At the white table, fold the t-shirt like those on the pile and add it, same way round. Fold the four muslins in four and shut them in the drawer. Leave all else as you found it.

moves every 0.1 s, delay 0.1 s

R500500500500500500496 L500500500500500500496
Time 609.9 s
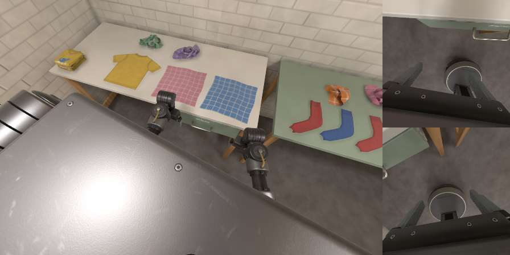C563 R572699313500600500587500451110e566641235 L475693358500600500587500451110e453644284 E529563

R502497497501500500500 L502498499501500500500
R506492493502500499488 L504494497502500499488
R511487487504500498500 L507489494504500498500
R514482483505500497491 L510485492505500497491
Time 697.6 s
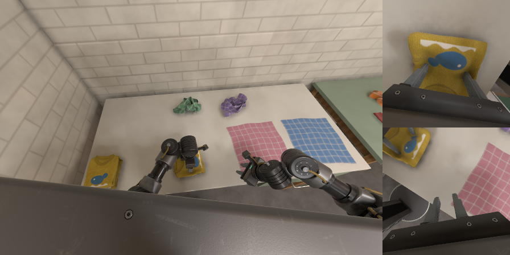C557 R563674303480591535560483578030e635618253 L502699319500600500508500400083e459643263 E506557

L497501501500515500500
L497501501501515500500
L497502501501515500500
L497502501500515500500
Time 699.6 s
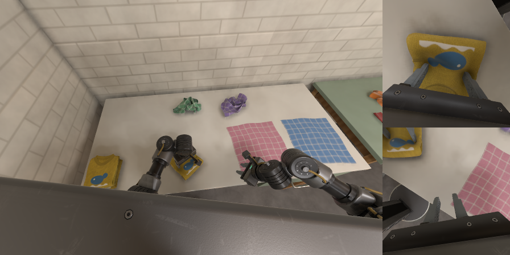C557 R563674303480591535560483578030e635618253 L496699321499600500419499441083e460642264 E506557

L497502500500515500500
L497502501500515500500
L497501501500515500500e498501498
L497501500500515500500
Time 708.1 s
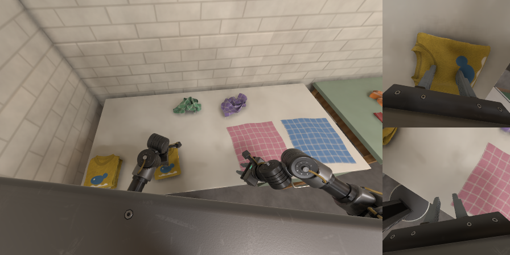C557 R563674303480591535560483578030e635618253 L469695320500600500514500401050e443646248 E506557

L501507497
L500507498
L500505498
hold
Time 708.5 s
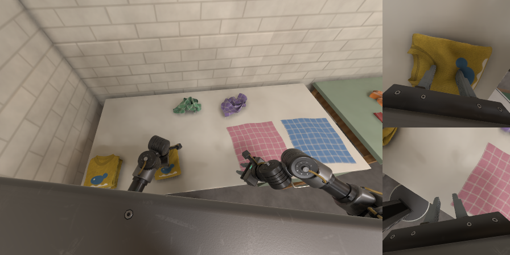C557 R563674303480591535560483578030e635618253 L470699319500600500514500401049e442646247 E506557

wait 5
L500501500
hold
hold
L500501500
hold
hold
hold
L500502500
hold
L500501500
hold
hold
hold
L497501498500501501500
L493501496
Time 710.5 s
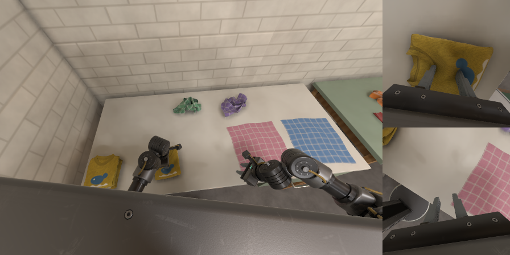C557 R563674303480591535560483578030e635618253 L470699319500600500514500401049e442646247 E506557

L489501494500502500500
L487502492500502500500
L485502490500503500500
L484501489500503500500
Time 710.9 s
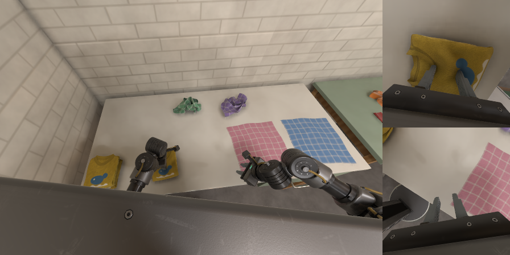C557 R563674303480591535560483578030e635618253 L465699317500600500511500401049e441646243 E506557

L485501488500504500500
L485502488
L485502488500503500500
L486501488
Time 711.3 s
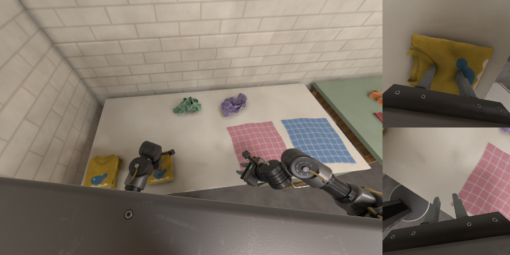C557 R563674303480591535560483578030e635618253 L460699313500600500507500400049e440646238 E506557

L486502487
L486502486500501501500
L486501485
L486501485500501500500
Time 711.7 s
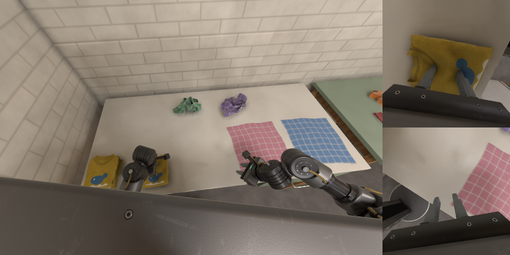C557 R563674303479591535560483578030e635618253 L455699308500600500505500400049e440645232 E506557

L487502485500501500500
L489502485
L490501484
L492502483
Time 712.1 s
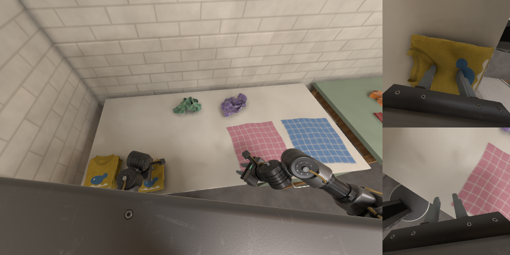C557 R563674303480591535560483578030e635618253 L450699302500600500504500400049e440644225 E506557

L493502483
L493502482
L494501482
L496502483
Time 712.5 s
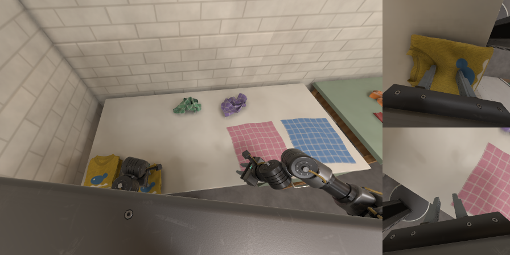C557 R563674303480591535560483578030e635618253 L447699295500600500504500400049e439642218 E506557

L497502487
L498501490
hold
hold
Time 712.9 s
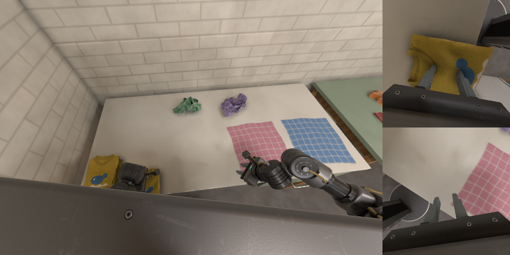C557 R563674303480591535560483578030e635618253 L446699290499600500504500400049e439640213 E506557

hold
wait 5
L499495500501500500500
L499489500502501500500
L500483500504501500500
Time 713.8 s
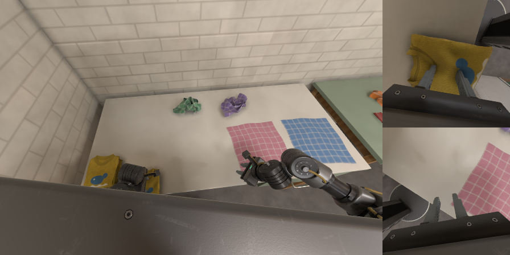C557 R563674303480591535560483578030e635618253 L446697289499600501504501400049e439640211 E506557

L500479501505500500500
L501476502508500501500
L502476505512500501500
L504476507514500501500
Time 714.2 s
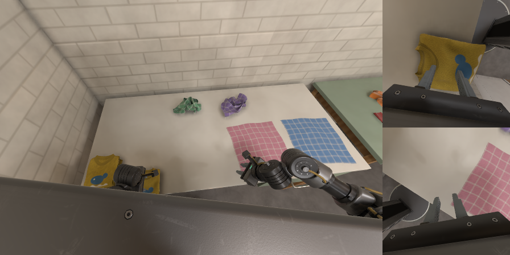C557 R563674303480591535560483578030e635618253 L446690290499600508504508400050e437638208 E506557

L506478508514500501500
L509481508512501501500
L510484508511501501500
L509488507509500500500
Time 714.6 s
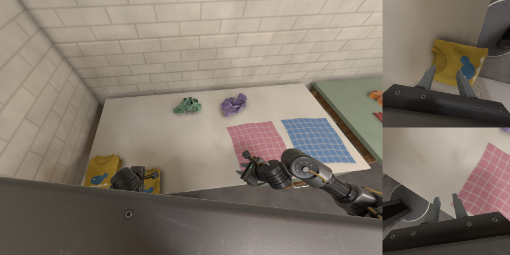C557 R563674304480591535560483578030e635618254 L448680293497596527503527404050e413635212 E506557

L506492506507500500500
hold
L502500500501500500500
L500501499
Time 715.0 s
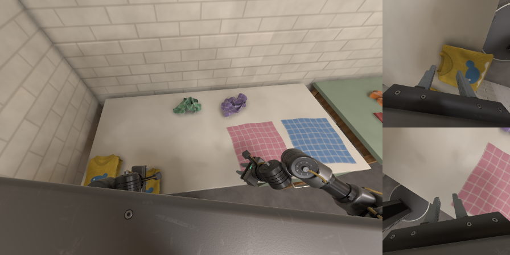C557 R563674303480591535560483578030e635618253 L451676295496593537502537407050e402635223 E506557

hold
hold
B496500500
B486500500
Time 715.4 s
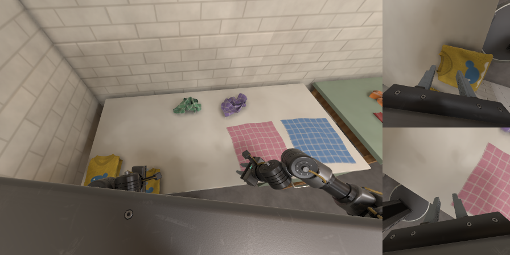C557 R563674303480591535560483578030e635618253 L451676295496593537502537407050e402635223 E506557

B472500500
B458500500
B448500499
B443500499
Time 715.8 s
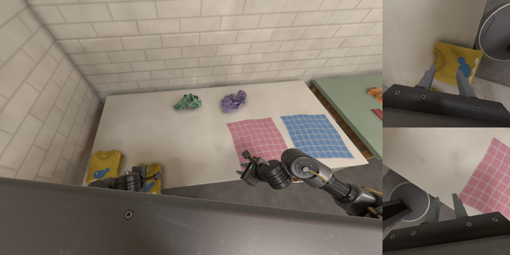C557 R563674303479591535560484578030e634617249 L451677294496593537502537407050e401635219 E506557

L500499499 B442500499
B445500499
B453500500
B464500500
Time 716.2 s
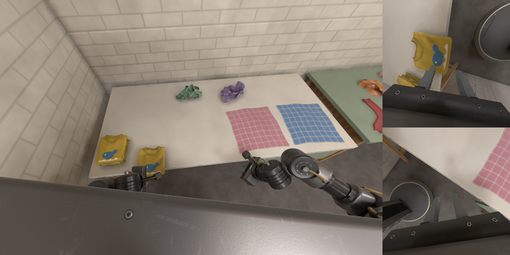C557 R563674304480591536560483578030e635618254 L451676295496593537502537407050e402635224 E506557

B478500500
B491500501
B499500508
B501500521
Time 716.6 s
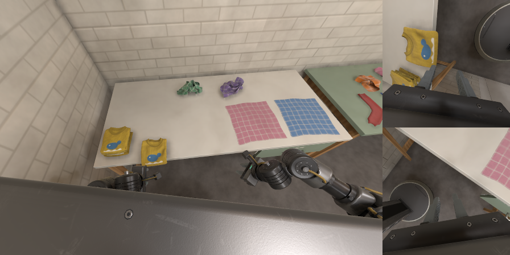C556 R563673304480591536560483578030e635618255 L451676296496593538502538407050e402635225 E506557

B501500535
B500500546
R498499498 B500500556
L499500499 B500500564
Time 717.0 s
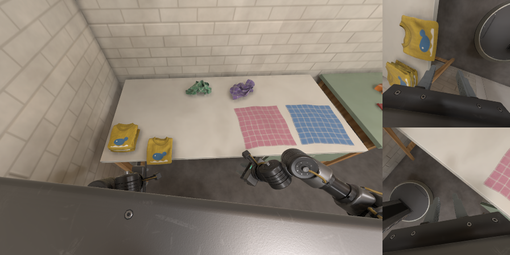C557 R563674304480591535560483578030e634618257 L451676295496593537502537407050e402635221 E506557

B500500571
R500500502 B500500575
B500500577
B500500576
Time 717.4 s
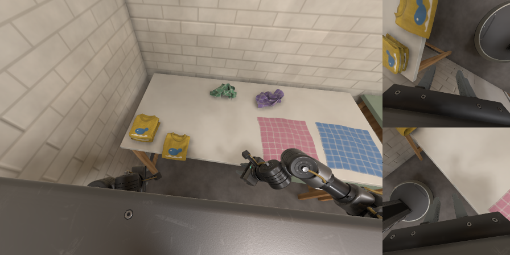C557 R563674304479591535560483578030e633618257 L451676295496593537502537407050e401635220 E506557

L499500499 B500500573
B500500567
B500500560
B500500550
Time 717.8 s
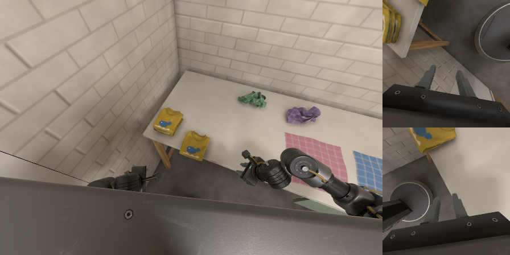C557 R563673304480591535560483578030e635618254 L451677295496593537502537407050e401635223 E506557

B500500539
R501500499 B500500528
L501500500 B500500515
R501500499 L502500501
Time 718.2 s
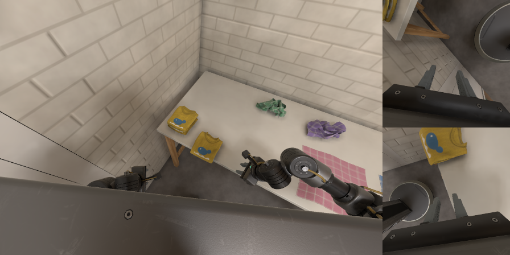C557 R563674304480591535560483578030e635618254 L451677295496593537502537407050e402635223 E506557

hold
hold
hold
hold
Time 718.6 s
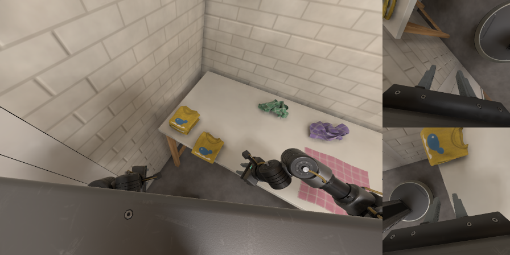C557 R563674303480591535560483578030e635618253 L451677295496593537502537407050e402635223 E506557

R499500500
R496501499500499501500
R489503498499498503500
R481504498499496505500
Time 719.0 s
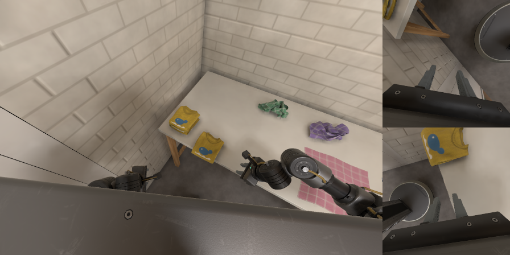C557 R563674303479591535560484578030e635618253 L451677295496593537502537407050e402635223 E506557

R473505498499495507500
R466505497500493508500e489511493
R459504497501492510500e487513492
R455503499503492512500e484516488
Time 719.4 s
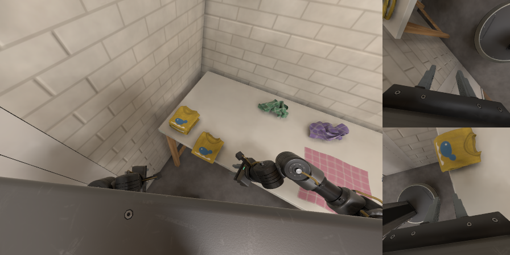C557 R552676302468589532555490583030e630622251 L451677295496593537502537407050e402635224 E506557

R451502502505492514500e481519485
R450500505508492515500e478519482
R451497508510493514500e475519479
R455496512513496513500e473519477
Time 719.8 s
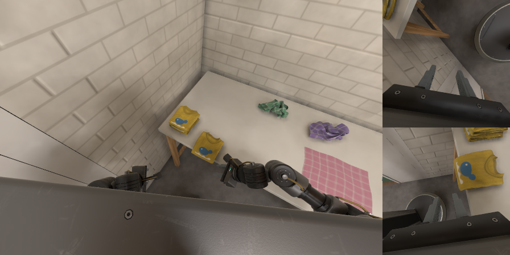C557 R530677303446577533546494589030e620631244 L451676295496593537502537407050e402635223 E506557

R459496516516498512500
R467497519519500509500
R476497521521503505500
R485501521522507502500
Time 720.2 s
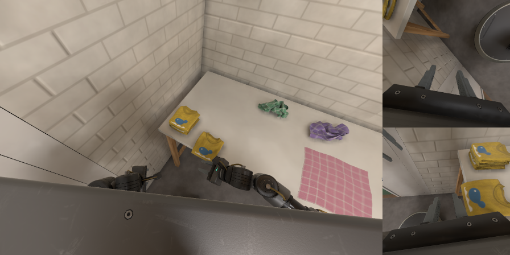C557 R515675309435562545544483588030e611637237 L451676295496593537502537407050e402635223 E506557

R494505520522509497500
R503508517520511492500
R511511512519512488500
R517514506517513485500e466504468
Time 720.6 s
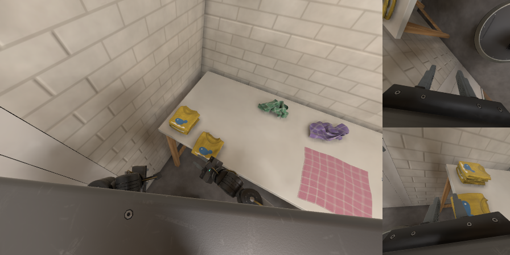C557 R512677318445545570553453571030e595642223 L451676295496593537502537407050e402635223 E506557

R522516501513513482500e466503469
R524517496510513480500
R525516491508512479500
R524515487506511479500
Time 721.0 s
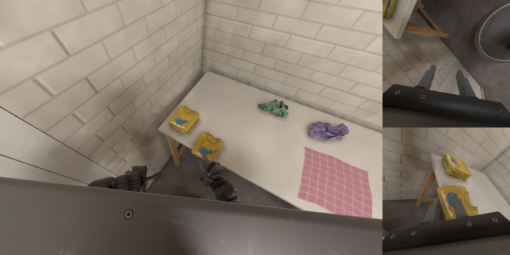C557 R520683318467542584549431554030e585643214 L451676295496593537502537407050e402635223 E506557

R522513486503509480500
R519511486501508482500
R516509487500506485500
R512507489500505489500
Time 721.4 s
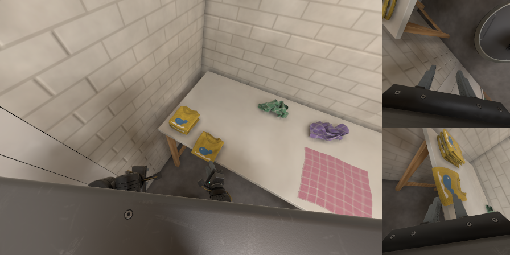C557 R530689312493543590532416543030e575642205 L451676295496593537502537407050e402635223 E506557

R508504493500503493500
R503501497
hold
R500500500
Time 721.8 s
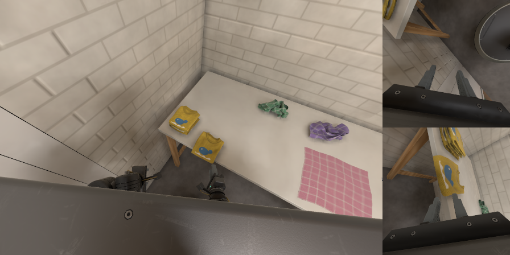C557 R532690310499544590526413542030e573641204 L451676295496593537502537407050e402635223 E506557

hold
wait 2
L505502500499501499500
L515506501498503496500e503501501
L528511502498507491500
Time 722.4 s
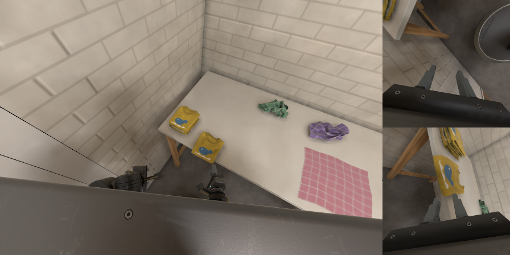C557 R532691310499544590526413542030e573641204 L454678295499593536502536407050e403635223 E506557

L541515504498510487500
L552517507499512484500e516507501
L560516512502513482500e516507503
L562514518508514482500e517507504
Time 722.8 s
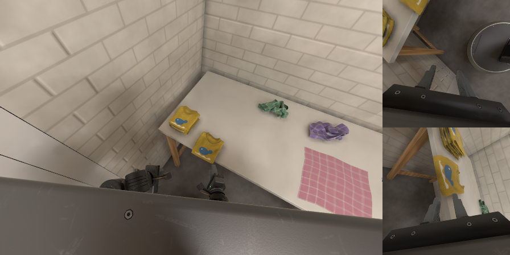C557 R532691310499544590526413543030e573642204 L470684297520592533495535406050e407637224 E506557

L560511523513513484500e521508502
L554509528518511487500
L545507531523508491500
L536506532526506496500e523506503
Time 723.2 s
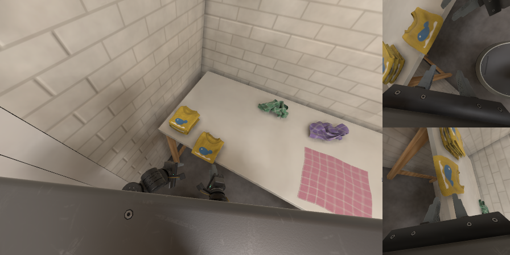C557 R532691310499544590526413542030e573641204 L494688308545578544488554417050e416641226 E506557

L525504529527504501500e521506504
L516502526526502506500e519505504
L509500521523501508500
L505499516519500509500
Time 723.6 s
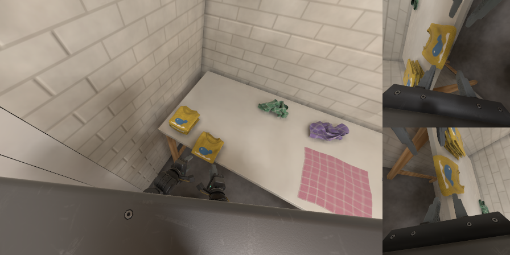C557 R532691310499544590526413542030e573641204 L504690319546559567482580442050e425643228 E506557

L502499511514500508500
L501499506509500505500
hold
hold
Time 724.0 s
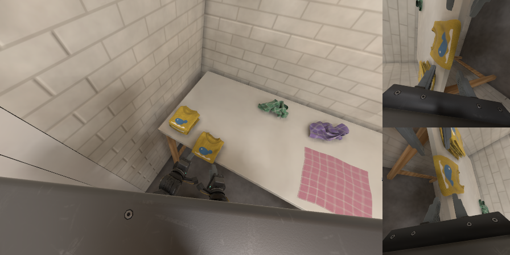C557 R532691310499544590526413542030e573641204 L505690324541550576474587458050e430644228 E506557

hold
R499502502500500500505 L500503502500499500503
R499504504500500499515 L501505504500499500505
R499506507 L502508507
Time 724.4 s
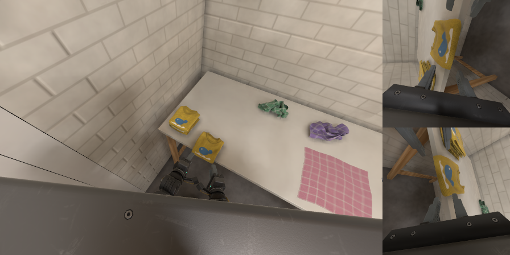C557 R532691310499544590526413542030e573642204 L505690324541550577474587457050e430644229 E506557

R498507509500500500521 L502509509500500500509
R498508511 L503510510
R498508512499500500503 L505509511
R499508513 L506509512499500500500
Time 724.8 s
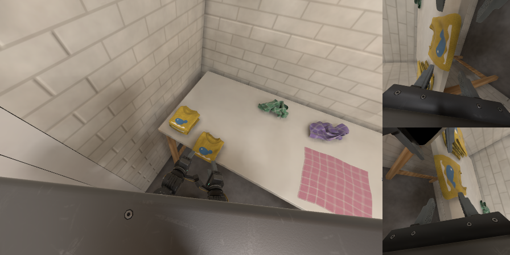C557 R531695315500544590526413543060e571643209 L506695328540550577474587458059e433645233 E506557

R499507513 L506508512
R500506514 L506507512
R500506515 L507506512
R501505514 L508504512
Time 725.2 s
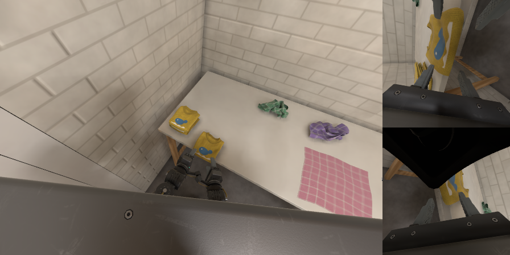C557 R531697321500544590526413543060e569644214 L509698334540550577474587457059e437646238 E506557

R501504514 L507504511
R501503511 L506503509
R501502508 L505502506
R501501504 L502501503
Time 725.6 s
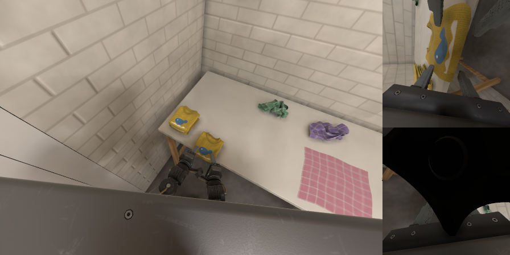C557 R532699325500545590526413543060e569645218 L512699337540550576474586457059e440646242 E506557

hold
R500500500 L500500500
R500500500500500500488 L500500500500500500489
hold
hold
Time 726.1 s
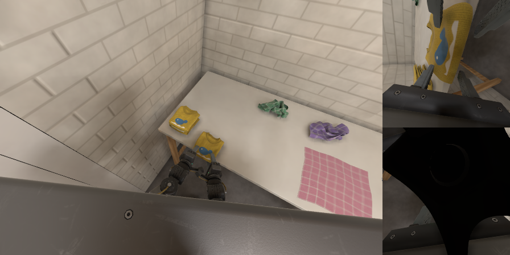C557 R532699326500545590526414543059e569645219 L512699338540550576474586457059e440646243 E506557

hold
R499500500500500500488 L500500500500500500488
hold
R500500500500500500490 L500500500500500500490
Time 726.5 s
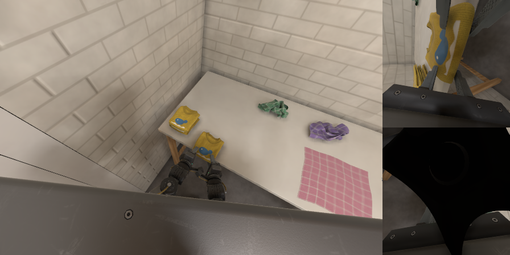C557 R532699326500545590526414543036e569645219 L512699338540550576474586457036e440646243 E506557

hold
hold
hold
R500500500500500500490 L500500500500500500490
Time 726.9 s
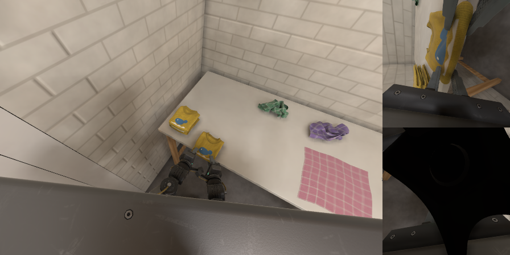C557 R532699326500545590526414543026e569645219 L512699338540550576474586457026e440646243 E506557

hold
hold
hold
R500500500500500500492 L500499500500500500492
hold
